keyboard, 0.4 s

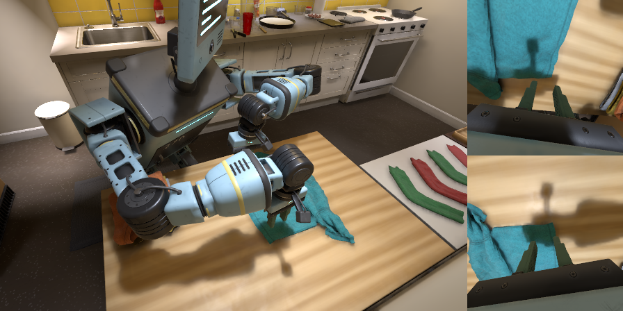R 142 557 347, 2 100 -2, -87 0 -50, 33. L 48 558 567, -11 99 -4, -91 -11 -40, 33. Base. Camera 648, 3 68 73, 100 -4 0

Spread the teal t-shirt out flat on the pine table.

R> a11 f4 w1 i1 e2 j1 L> a5 f4 s7 q3 j1
